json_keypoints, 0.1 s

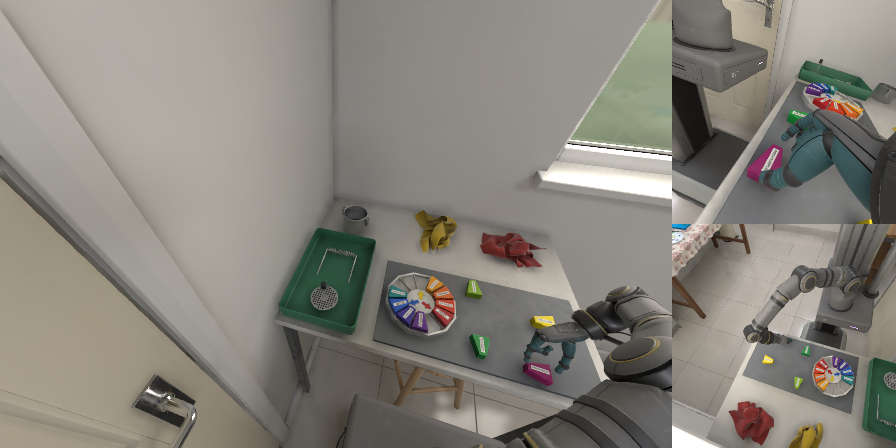R 363 -219 55, -50 4 -86, 8 100 0, 33, tips 13 8 105, 13 71 106, 5 37 62. Base. Camera 19 181 704, 70 21 -69, 29 -96 0
{"arm": {"points": [423.1, -223.8, 158.4, 360.7, -246.0, 54.8, 364.9, -192.7, 54.6], "thumb": [13.1, 7.7, 104.6], "index": [13.1, 70.9, 105.6], "middle": [5.2, 36.6, 61.7]}, "base": [0.0, 0.0, 0.000]}

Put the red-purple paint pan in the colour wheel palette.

{"arm": {"points": [419.1, -223.0, 142.0, 356.9, -244.4, 38.4, 361.0, -192.8, 38.2], "thumb": [13.0, 10.2, 104.6], "index": [12.7, 68.4, 105.6], "middle": [5.2, 36.6, 61.9]}, "base": [0.0, 0.1, 0.000]}
